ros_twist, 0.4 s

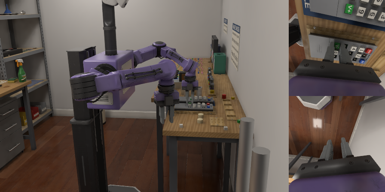R 374 -307 142, 0 0 -100, 92 38 0, 28. L 441 245 52, 0 0 -100, 100 2 0, 20. Base. Camera 524 -1441 589, -20 94 -29, 98 20 -3

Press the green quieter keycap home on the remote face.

right_twist: {linear: {x: 0.000, y: 0.000, z: 0.000}, angular: {x: 0.00, y: 0.00, z: 0.00}}
right_gripper: {position: 0.028}
left_twist: {linear: {x: 0.000, y: 0.000, z: 0.011}, angular: {x: 0.00, y: 0.00, z: 0.00}}
left_gripper: {position: 0.020}
cmd_vel: {linear: {x: 0.000, y: 0.000}, angular: {z: 0.000}}
